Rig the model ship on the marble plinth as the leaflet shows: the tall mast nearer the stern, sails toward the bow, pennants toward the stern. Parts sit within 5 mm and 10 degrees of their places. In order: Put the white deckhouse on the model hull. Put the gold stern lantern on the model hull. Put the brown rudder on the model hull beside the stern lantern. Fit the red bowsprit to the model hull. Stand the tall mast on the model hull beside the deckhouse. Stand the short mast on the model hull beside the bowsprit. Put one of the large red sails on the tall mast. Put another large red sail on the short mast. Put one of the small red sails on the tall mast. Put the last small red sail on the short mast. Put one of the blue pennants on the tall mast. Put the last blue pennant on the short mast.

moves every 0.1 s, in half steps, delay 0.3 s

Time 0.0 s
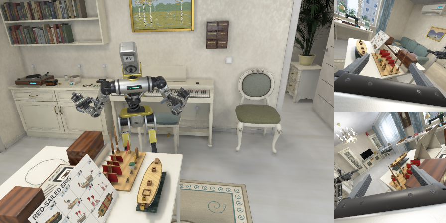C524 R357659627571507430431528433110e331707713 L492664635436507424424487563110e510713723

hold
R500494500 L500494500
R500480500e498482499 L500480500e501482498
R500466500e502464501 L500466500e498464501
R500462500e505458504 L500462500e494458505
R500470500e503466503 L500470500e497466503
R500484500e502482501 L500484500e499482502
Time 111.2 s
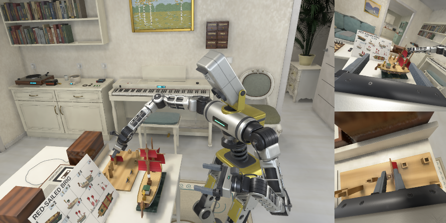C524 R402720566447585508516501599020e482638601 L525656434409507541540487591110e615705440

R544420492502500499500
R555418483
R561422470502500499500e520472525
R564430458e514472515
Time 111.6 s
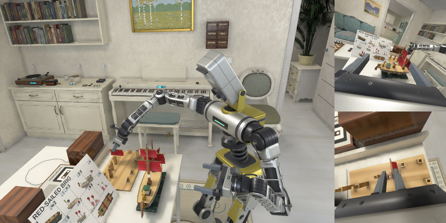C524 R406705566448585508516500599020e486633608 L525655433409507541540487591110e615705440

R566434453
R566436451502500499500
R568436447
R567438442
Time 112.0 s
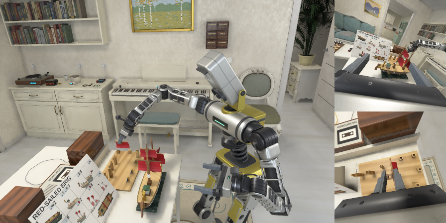C524 R418690560448585509516499599020e489629612 L525656434409507541540487591110e615705440

R567440442502500499500
R567442442e488460469
R567442442
R569444441
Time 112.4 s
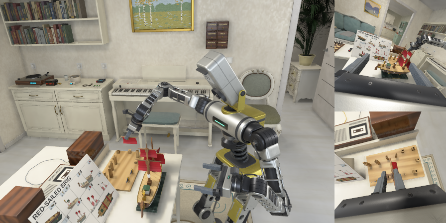C524 R433676549448585510516498599020e489624610 L525655434409507541540487591110e615705440

R570450439502500499500
R570460439
R569470443e492458441
R556486458
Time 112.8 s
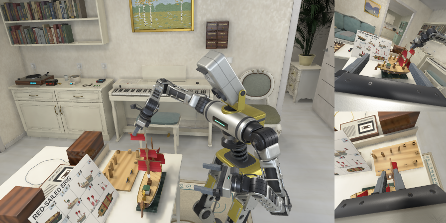C524 R450662535448585511516497599020e485613599 L525655434409507541540487591110e615705440

R539498474
R518504487
R506502495500500500500
hold
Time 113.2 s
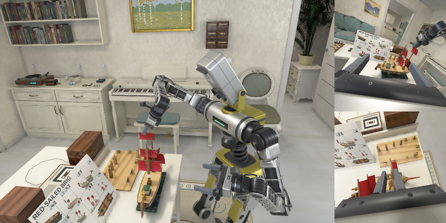C524 R462657525448585512516496599020e484607591 L525655433409507541539487591110e615705440

hold
hold
R514500496496500501500
R527502493493500502500
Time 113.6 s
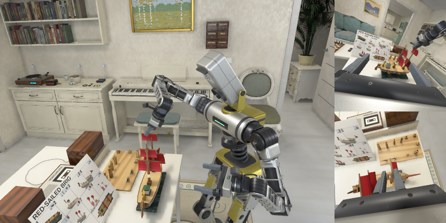C524 R465657523448585512516496599020e484607588 L525655434409507541540487591110e615705440

R525508493493500502500
R516516496
R505524497
R501528496
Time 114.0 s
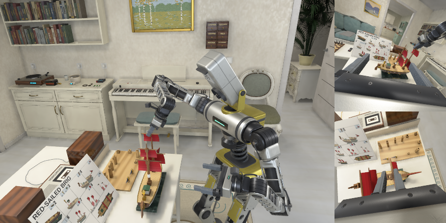C524 R469658522447584509516499599020e484607589 L525655434409507541540487591110e615705440

R498538493504500499500
R498548491506500500500
R498542491
R499528496
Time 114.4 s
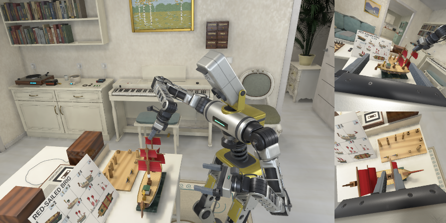C524 R470663522447585509516500599020e483608587 L525655434409507541540487591110e615705440

R500514500500500500500
hold
hold
R500500500500500500517
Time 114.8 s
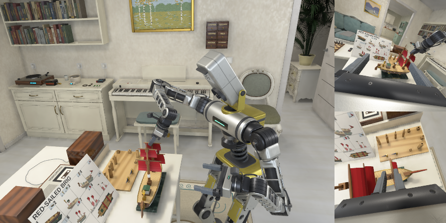C524 R469671520448584511516497599020e480611583 L525655434409507541540487591110e615705440

hold
hold
hold
hold
hold
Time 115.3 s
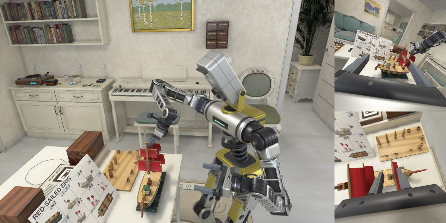C524 R469671520447584511516497599037e480612583 L525655434409507541540487591110e615705440

R506480500e507484498
R513458498
R511442497501494498500
R502438499501488498500
R484446504502480499500
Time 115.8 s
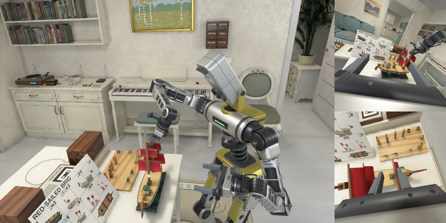C524 R470670520448584511516497599037e481610583 L525655434409507541540487591110e615705440

R467456505503472497500
R452468507502468494500
R445478509502466494500
R443492510503464497500
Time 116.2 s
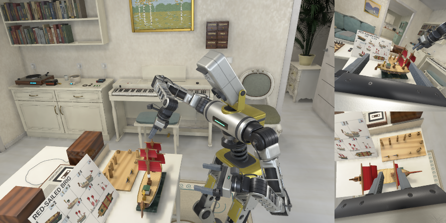C524 R470657520447585507507496600037e484606587 L525655433409507541540487591110e615705440

R443502510503464497489
R442516512503464497500
R442528514503462497500
R439544516504462495500e506528529
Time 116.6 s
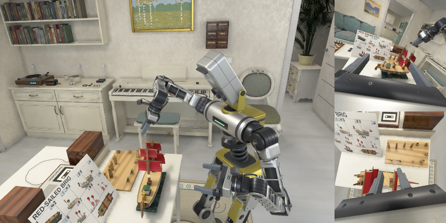C524 R457652522451587494478494597034e486612598 L525655434409507541540487591110e615705440

R439556516502464494500
R444566515501464496500
R448576514503464497500
R457578512503464497500
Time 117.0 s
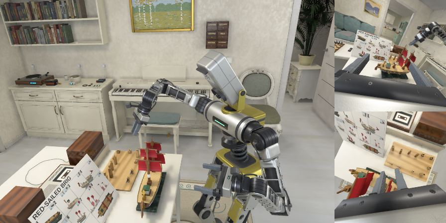C524 R446658525457589485455493589026e486617603 L525655434409507541540487591110e615705440

R467580507501464496500
R476582503501464496500
R484584499504464495500
R493584496504462495500
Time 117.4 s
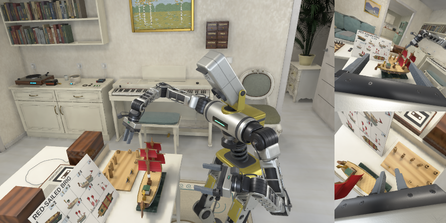C524 R434674528466591476432494573026e486625606 L525655434409507541539487591110e615705440

R500586494503462497500
R506588493501464496500e487526480
R509588492501464496500
R509586490503466497500
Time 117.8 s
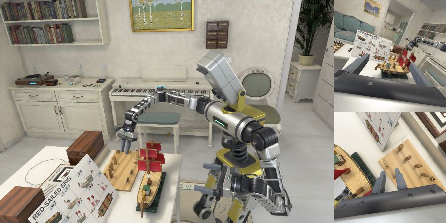C524 R430692527477592470415496552026e483632604 L525655433409507541539487591110e615705440

R507584490503470497500
R505568491501478496500
R504546495501486498500
R501522496
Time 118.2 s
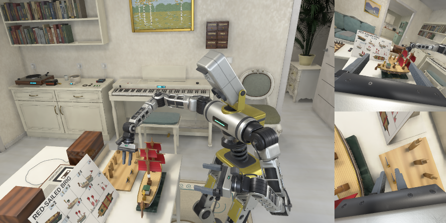C524 R432714525490594467403499524026e480641597 L525655434409507541539487591110e615705440

hold
hold
hold
hold
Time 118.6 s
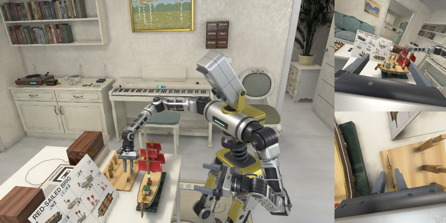C524 R433723524494594466401500515026e479644594 L525655434409507541539487591110e615705440

R499514496
R499530489
R500536487
R497534489
R499530489
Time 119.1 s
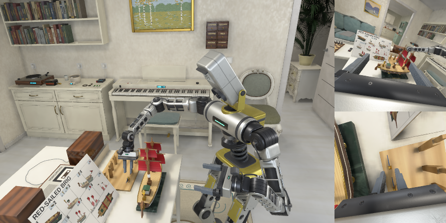C524 R433724524494594466401500516026e479645594 L525655434409507541540487591110e615705440

R498524491
R499512496
R500504500
hold
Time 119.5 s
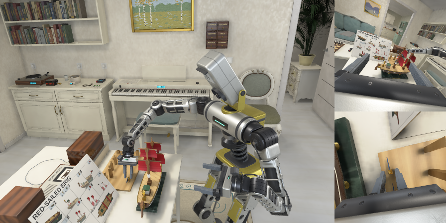C524 R432732521494594466401500516026e478649589 L525655434409507541540487591110e615705440

R500500500500502500474
R500500500
R500500500500500500500
hold
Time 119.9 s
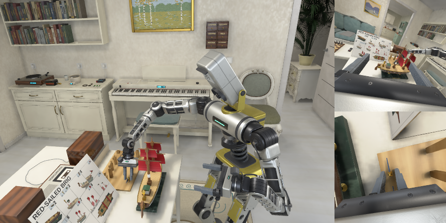C524 R432733521494594466401500516026e478649588 L525655434409507541540487591110e615705440

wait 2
R500480500
R500458500
R499432498
R499414496e500456515
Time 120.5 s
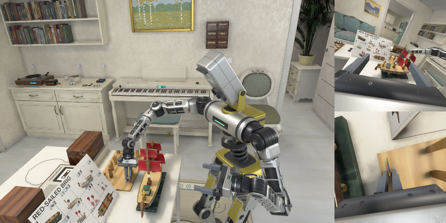C524 R432733521494594466401500516011e478649589 L525655434409507541540487591110e615705440

R500402494e502450515
R502396492
R507392490
R512392487
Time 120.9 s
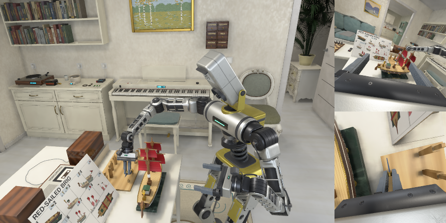C524 R432717520494594466401499516011e478640593 L525656434409507541540487591110e615705440

R517396484
R522398481
R526398481
R531398478e506454495
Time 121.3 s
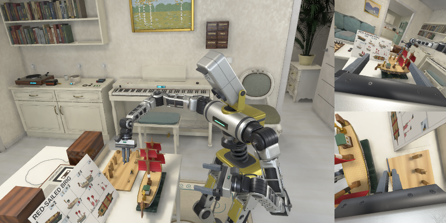C524 R434696518494594466401499516011e479633595 L525655434409507541540487591110e615705440

R536400477
R538402476
R543406473
R548412470
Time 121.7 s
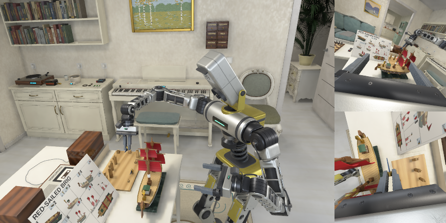C524 R439673514494594466401499516011e480624595 L525655434409507541540487591110e615705440

R556426466
R563446462
R563478462e504476485
R558504465e503484488
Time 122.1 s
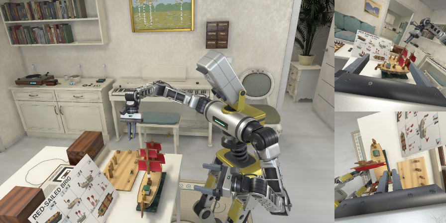C524 R450650507494594466401499516011e482614590 L525655434409507541540487591110e615705440

R540524476
R522532488
R507522496
hold
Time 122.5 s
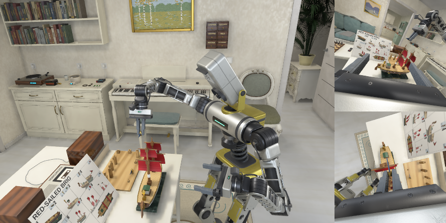C524 R462646501494594467401499516011e482610588 L525656433409507541540487591110e615705440

R500500500
hold
hold
R505502489496498501500
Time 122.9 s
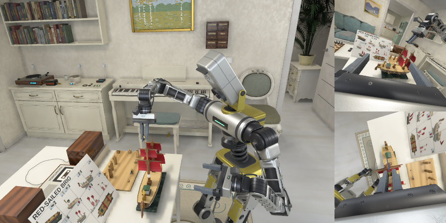C524 R465651499494594466401500516011e482611588 L525655434409507541540487591110e615705440

R510506480494498500500
R513508477494498500500
R510510480494498500500
R505512489
R502514494
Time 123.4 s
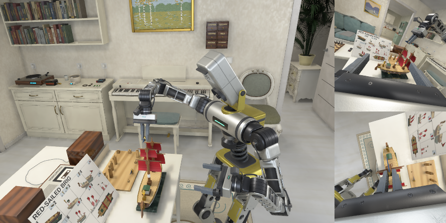C524 R466651497494593464401500515011e481612587 L525655434409507541540487591110e615705440

R500512494502500501500
R498510491
R498508487504500499500
R496506484
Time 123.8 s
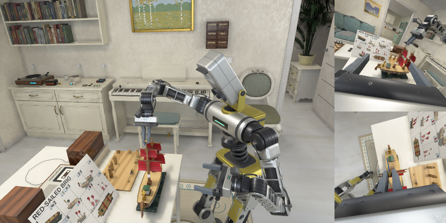C524 R468654494495592462401500514011e481613586 L525655434409507541540487591110e615705440

R496506484504500499500
R498506487
R501504496502500501500
R502504507
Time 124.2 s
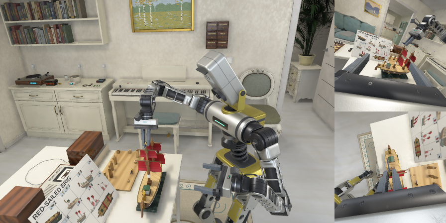C524 R467656491495593464401500514011e480613582 L525655433409507541539487591110e615705440

R500504513
R500504513
hold
hold
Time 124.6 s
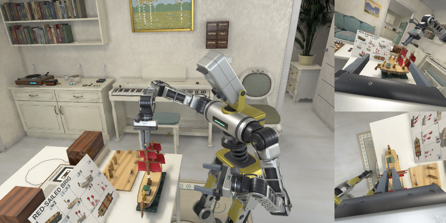C524 R467656490495594465401500514011e480612581 L525655433409507541540487591110e615705440

hold
R500502500501500498515
hold
hold
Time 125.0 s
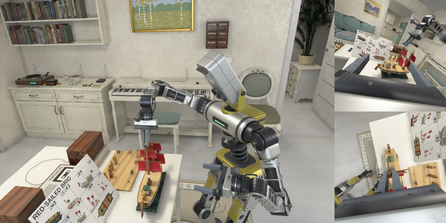C524 R468656492495594465401500514011e480613582 L525655434409507541540487591110e615705440

hold
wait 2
R500480500
R499458504
R489454518
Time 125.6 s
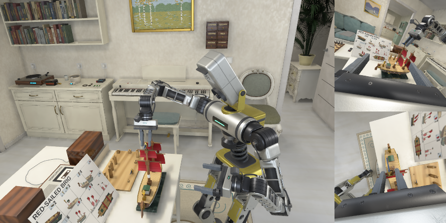C524 R467657492495594465401500514026e480613582 L525655434409507541540487591110e615705440

R475466536e510488524
R461488555502502501500
R451510567
R450540573
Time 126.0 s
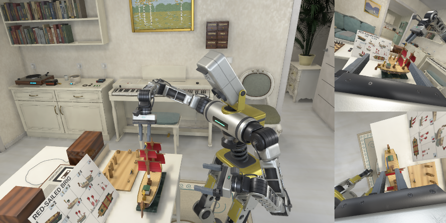C524 R465648495495594465401500514026e481610584 L525655433409507541540487591110e615705440

R452562571
R458574567
R461582562
R466588559
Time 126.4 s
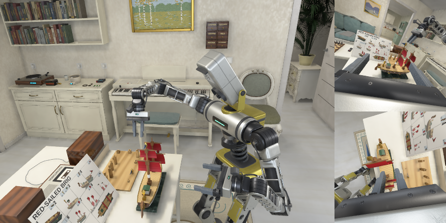C524 R455653509495594466401500515026e482614593 L525655433409507541540487591110e615705440

R469588556
R472590552e515530534
R474592553
R477594552
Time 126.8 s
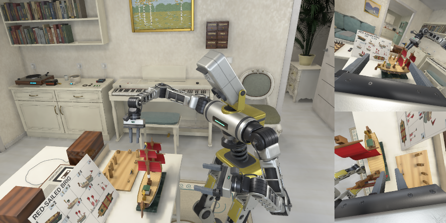C524 R447672522495594466401500515026e484624603 L525655434409507541540487591110e615705440

R479596550
R478596546
R479596542
R482596534
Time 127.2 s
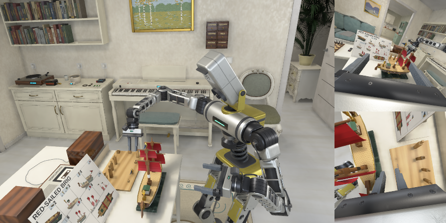C524 R442692533495594466401500515026e487631609 L525655434409507541540487591110e615705440

R484592527
R490572514e491516487
R493550502
R496524499499502502500
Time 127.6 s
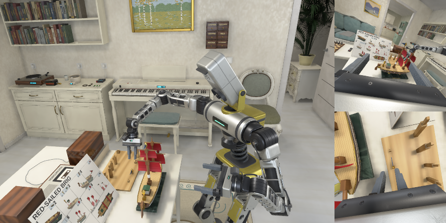C524 R437716542495594466401500515026e487640610 L525655434409507541540487591110e615705440

hold
hold
hold
hold
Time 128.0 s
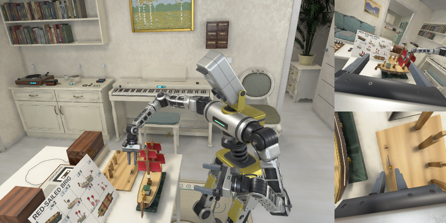C524 R436723543494594466401500516026e486642608 L525655433409507541540487591110e615705440

R500514494
R497530489502500499500
R497538489
R497536489
R498530491
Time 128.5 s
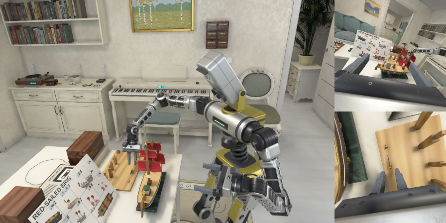C524 R436724542494594466401499516026e486642608 L525655434409507541540487591110e615705440

R498522491
R497512495
R501504498
hold
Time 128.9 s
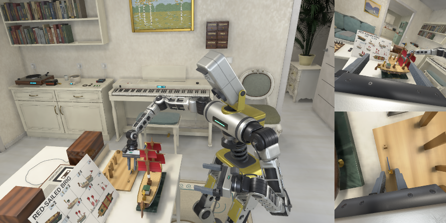C524 R436732540495594467401500516026e483645603 L525655434409507541540487591110e615705440

hold
hold
R500500500500500500474
hold
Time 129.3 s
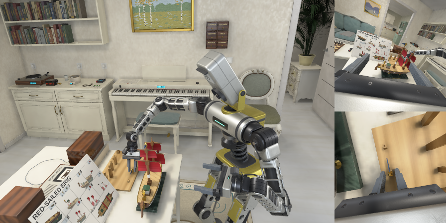C524 R435733539495594467401500516026e483646602 L525655434409507541540487591110e615705440

hold
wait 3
R500484500
R500468500
R502456499
